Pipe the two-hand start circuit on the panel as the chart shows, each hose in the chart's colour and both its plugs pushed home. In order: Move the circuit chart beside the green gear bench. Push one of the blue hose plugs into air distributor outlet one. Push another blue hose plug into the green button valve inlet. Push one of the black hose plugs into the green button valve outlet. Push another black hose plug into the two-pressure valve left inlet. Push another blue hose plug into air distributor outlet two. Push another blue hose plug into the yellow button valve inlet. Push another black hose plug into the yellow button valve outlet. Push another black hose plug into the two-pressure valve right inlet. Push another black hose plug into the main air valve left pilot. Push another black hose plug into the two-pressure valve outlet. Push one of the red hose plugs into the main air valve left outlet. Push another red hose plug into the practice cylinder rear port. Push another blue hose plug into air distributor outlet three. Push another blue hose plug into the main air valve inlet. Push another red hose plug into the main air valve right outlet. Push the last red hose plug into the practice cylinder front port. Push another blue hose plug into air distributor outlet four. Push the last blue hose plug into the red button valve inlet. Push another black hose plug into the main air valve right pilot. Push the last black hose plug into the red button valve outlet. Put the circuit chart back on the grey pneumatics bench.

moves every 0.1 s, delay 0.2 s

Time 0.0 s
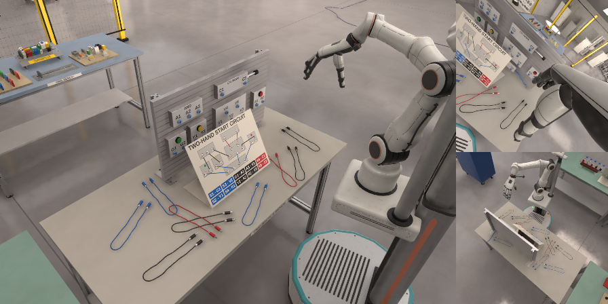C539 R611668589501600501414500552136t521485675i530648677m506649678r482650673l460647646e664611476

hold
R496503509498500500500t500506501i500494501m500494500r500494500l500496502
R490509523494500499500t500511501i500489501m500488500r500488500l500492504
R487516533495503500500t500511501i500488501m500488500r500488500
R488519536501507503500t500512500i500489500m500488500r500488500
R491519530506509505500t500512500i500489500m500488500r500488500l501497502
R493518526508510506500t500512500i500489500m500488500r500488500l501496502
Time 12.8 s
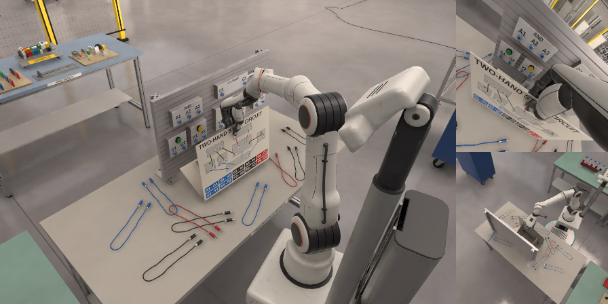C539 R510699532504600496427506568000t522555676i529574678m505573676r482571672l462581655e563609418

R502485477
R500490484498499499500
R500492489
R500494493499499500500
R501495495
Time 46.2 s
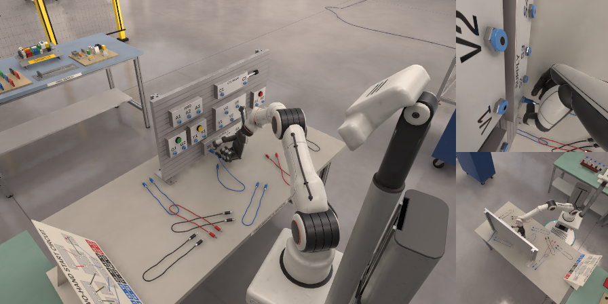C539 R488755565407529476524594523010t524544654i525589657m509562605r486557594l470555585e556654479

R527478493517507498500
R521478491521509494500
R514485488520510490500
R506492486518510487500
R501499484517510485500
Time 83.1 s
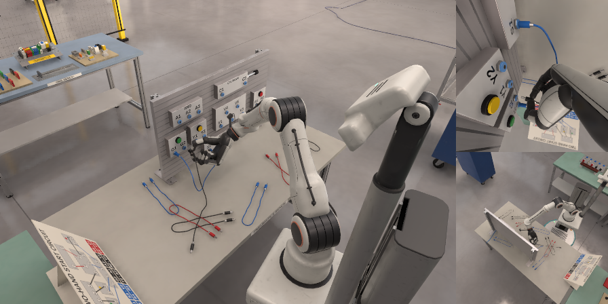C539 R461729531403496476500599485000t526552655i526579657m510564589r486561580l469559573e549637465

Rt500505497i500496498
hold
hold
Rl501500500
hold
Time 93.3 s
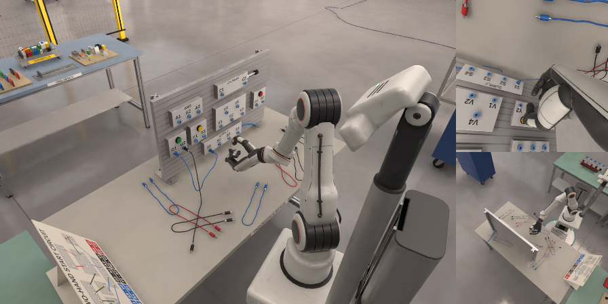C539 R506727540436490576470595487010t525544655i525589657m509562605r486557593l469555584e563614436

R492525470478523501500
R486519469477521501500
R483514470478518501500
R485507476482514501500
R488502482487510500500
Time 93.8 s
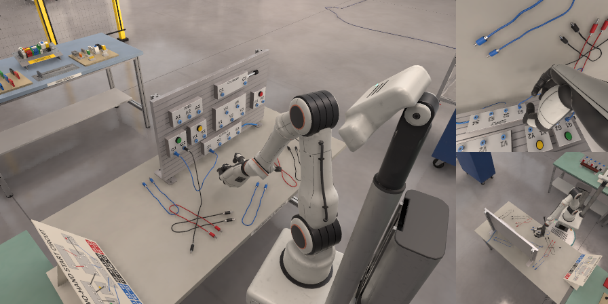C539 R505742524478525594457584468010t525544655i525589657m509562605r486557593l469555584e556610423

R490499487490508500500
R492499489492506500500
R493499491493506501500
R493499491494506500500
R494498490493506500500
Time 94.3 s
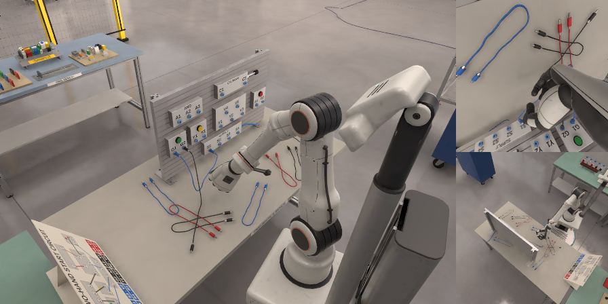C539 R502744517492541591451578461010t525544655i525589657m509562605r486557593l469555584e556609418

R494497489493507500500
R494496488492508501500
R494496486491509501500
R493495483489511500500
R492495479486514500500
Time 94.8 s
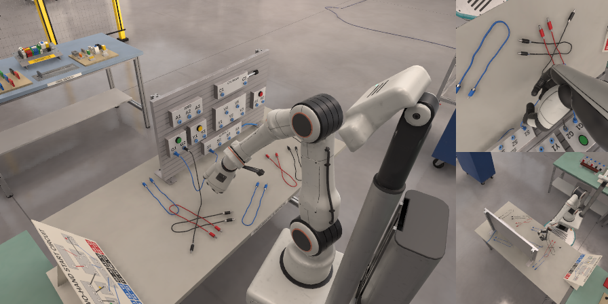C539 R499743510505555584444571457010t525544655i525589657m509562605r486557593l469555584e556608415

R491496474482518502500
R489498469478521503500
R486501467476521504500
R484506466475520506500
R482510466475519508500
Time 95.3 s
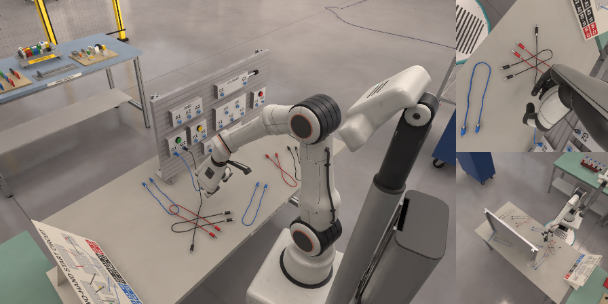C539 R495743493527579555428554457010t525544655i525589657m509562605r486557593l469555584e554609416

R481513467475519509500
R480515469475519509500
R480518470475518510500
R480519470475519510500
R481520470475520510500
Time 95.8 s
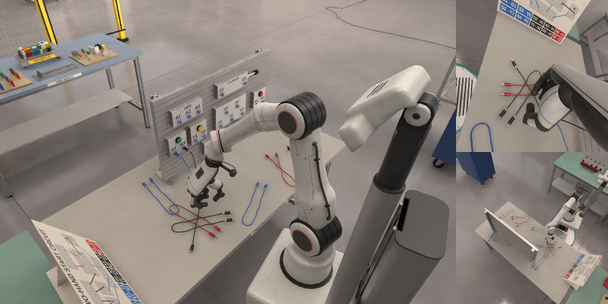C539 R484751473524597504409524467010t525544655i525589657m509562605r486557593l469555584e547613426

R484520472477520509500
R487519474478520508500
R490516478481518507500
R492513483485515505500
R495511487488513504500
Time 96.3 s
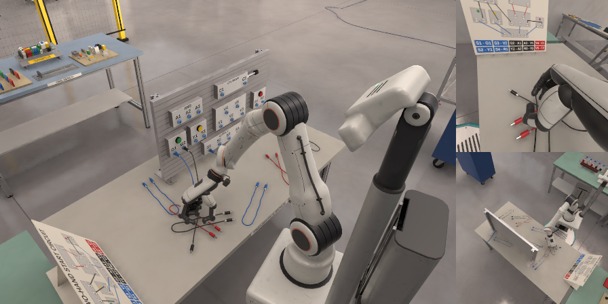C539 R474761455504591458400503496010t525544655i525589657m509562605r486557593l469555584e540620439

R497509489490511503500
R499505495495506502500
R500502498
hold
hold
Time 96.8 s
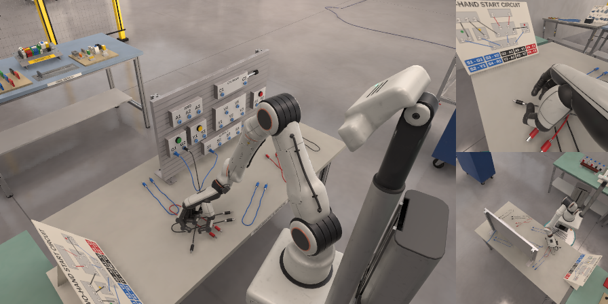C539 R471764450494584446401500511010t525544655i525589657m509562605r486557593l469555584e538623444

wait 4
R501500500
hold
hold
hold
R499505491
R498511482
R498514477500499500500
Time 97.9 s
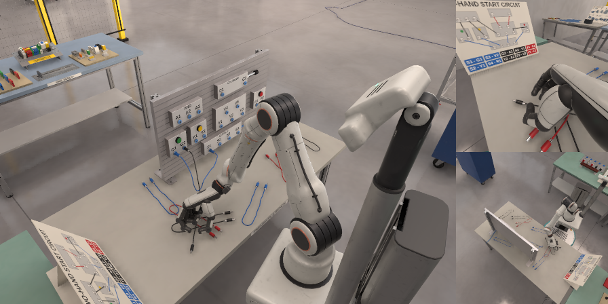C539 R471765450494584446401499511010t525544655i525589657m509562605r486557593l469555584e538623444

R498513479
R499512487
R500512496
R501509500
R501506500
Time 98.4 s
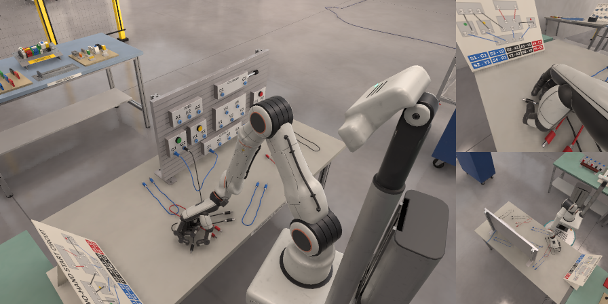C539 R470773441494584446401500510010t525544655i525589657m509562605r486557593l469555584e532627445

R501504500
R500502500
R500501500
hold
hold
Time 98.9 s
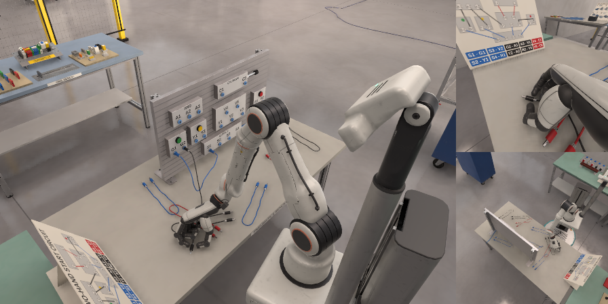C539 R470775441494584446401500510010t525544655i525589657m509562605r486557593l469555584e531628446

Rl501500501
Rt500505500i501494500
hold
hold
Rt499503500i500494500
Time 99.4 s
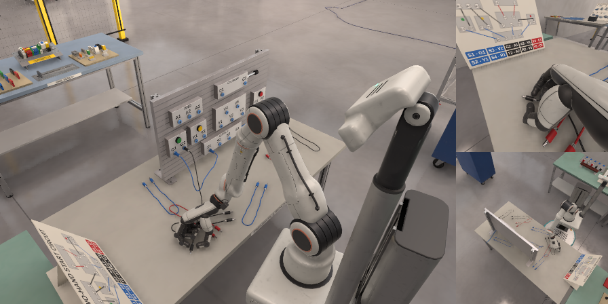C539 R470775441494584446401500510005t525547655i526585657m509562605r486557594l470555585e531628446

Ri500494500
Rt499503500i500494500
Rt500504499i500499499
Rt500502499i500497498l500500499
Rt501506497i502492496m500500497r500501497l500501497
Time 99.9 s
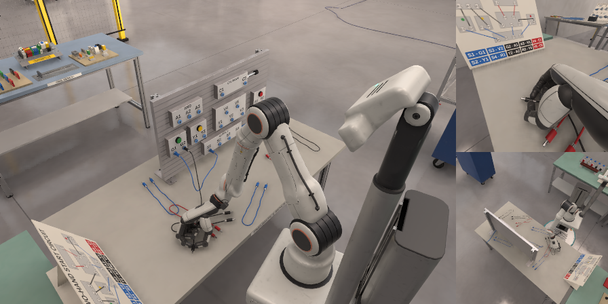C539 R470775441494584446401500510000t524551655i526580658m509562605r486557594l470555585e531628446

Rt501509496i502488495m500500495r500500496l501500496
R501498499t501509496r500500496l501501496
R501494499i501491496m500500495r500500496l501501496
R501488500t501506497i501494497m500500496r500500496l501501496
R501482500t501505498m500500496r500501496l500501497
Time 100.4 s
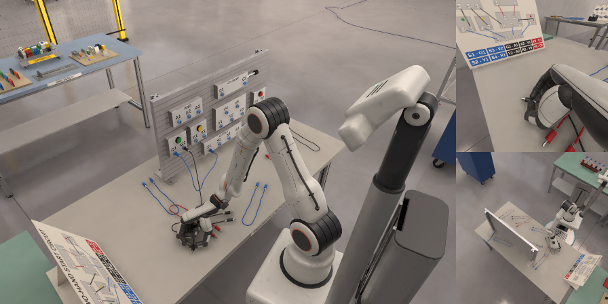C539 R470774441494584446401500510000t524551655i526577657m509562600r486557589l470557580e532628446

R501482499m500500496r500501496l500500497
R501490499t501506497m500500496r499501496l500501497
Rt501507497i502493497m500500496r499501496l500501497
R500500500i501494497m500500496r499501497l500501497
Rt501505497m500501497r500502498l500501498
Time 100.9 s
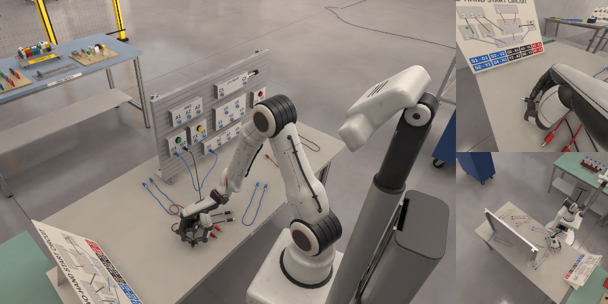C539 R470768440494584446401500510000t524551655i526577657m509562593r486558582l470558575e535624442

Rm500502498r500502498l500501498
Rm500502498
Rt500506498m500501499r499502499
R500493503497503499500
R499484508493507498500
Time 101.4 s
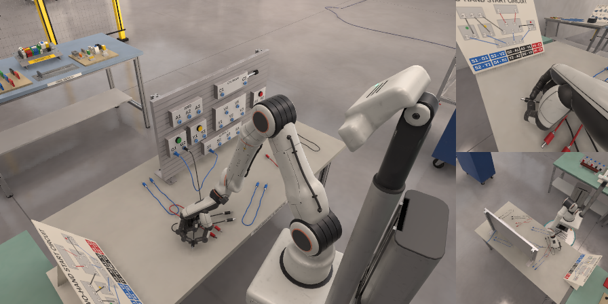C539 R470768441494584446401500510000t524550655i526577657m509564589r486560580l469559572e535624442

R499475513489511497500
R500470516486514495500t501508497i501493497
R500469517484515494500t501506497i501494497
R499469518483516494500t501507497i501493497
R499470518483516494500t502508497i502492496
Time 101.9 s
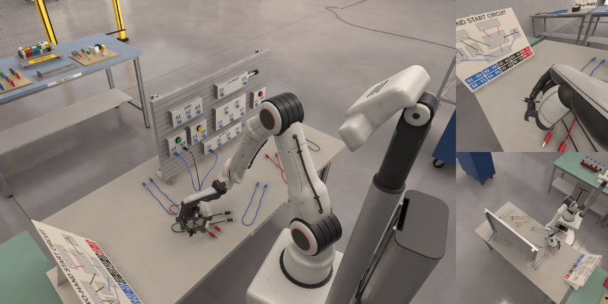C539 R469757446488573433404509528000t524551655i526577657m509564589r485561580l469559572e539621441

R500472517482515494500t502510496i502491495
R500474517482514494500t502511495i502490494
R499474518482514494500t501512495
R499473519482514494500i502489494
R499474519482513494500
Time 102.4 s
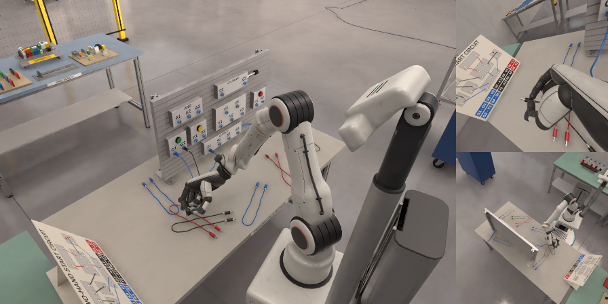C539 R468740455472551418418532548000t524551655i526577657m509564589r485561580l469559572e546618439

R500474519481513494500
R501473519481514493500
R501473520482514493500
R501472521482513493500
R502474522482513493500
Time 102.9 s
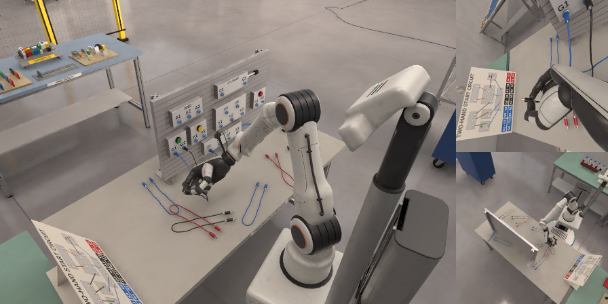C539 R466723467452524415440562551000t524551655i527577657m509564589r485561580l469559572e551616438

R503475523482514493500
R503476525482514492500
R503478527483514492500
R503481528483514493500
R503482530483514493500
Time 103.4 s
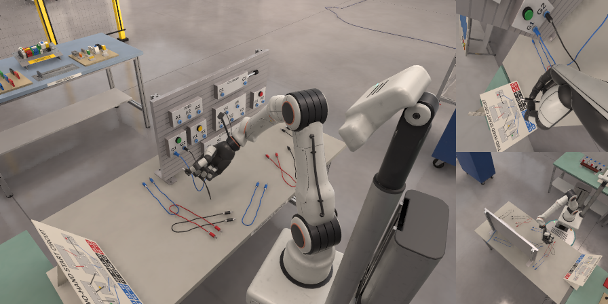C539 R467709481432506427464584540000t524551655i527577657m509564589r485561580l469559572e554615436

R503485532483514493500
R502486534483515493500
R502487533483514494500
R502486534483515494500
R503487534483515494500
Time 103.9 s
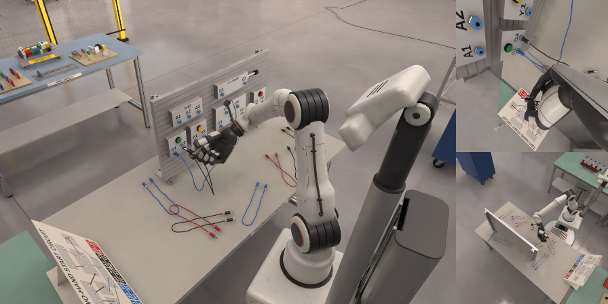C539 R467701498416496446483597519000t524551655i527577657m509564589r485561580l469559572e555616439

R503485534483515494500
R501486533484513494500
R498489530487511495500
R492493524492508497500
R487496518
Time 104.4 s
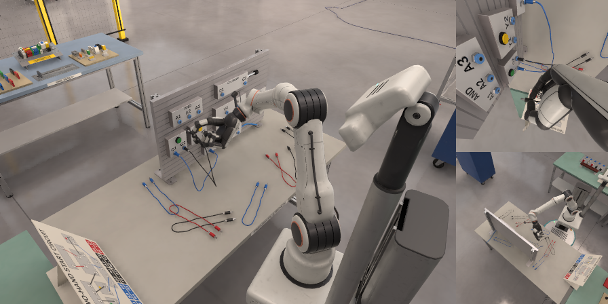C539 R467694520404494473497599489000t524551655i527577657m509564589r485561580l469559572e556619445

R484498514
R485499512
R491499508
R497499503
hold
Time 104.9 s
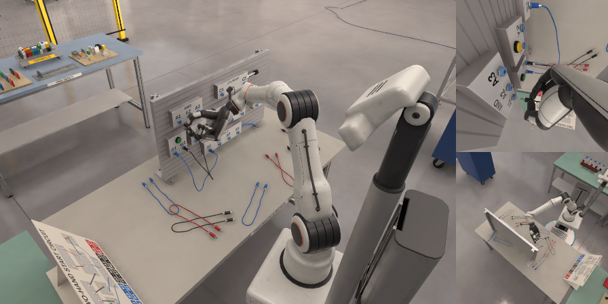C539 R460693528403495476498599486000t524551655i527577657m509564589r485561580l469559572e552624451

Rt501509496i501492496
Rt501506497i501494497
hold
hold
hold
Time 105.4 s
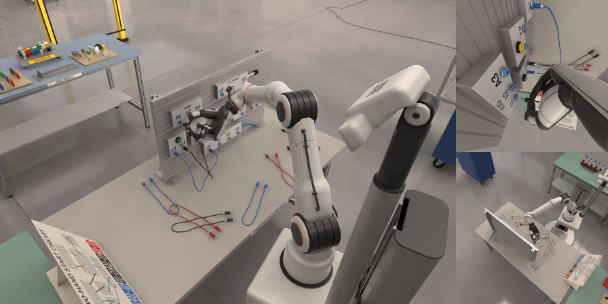C539 R460693529403495477498599486000t524551655i526577657m509564589r485561580l469559572e552624451

hold
hold
R500498498
hold
hold
hold
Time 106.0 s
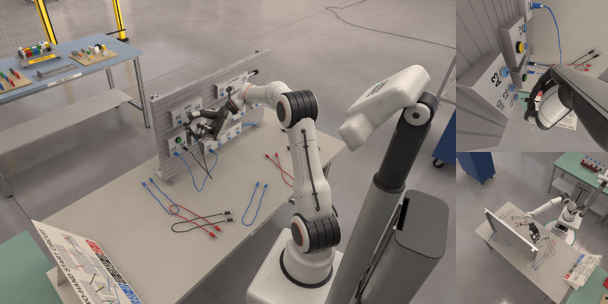C539 R459693529403495477498599486000t524551655i527577657m509564589r485561580l469559572e552623451

R499500500
R498500502
R497500502
R497499502
R497499502
R498499501
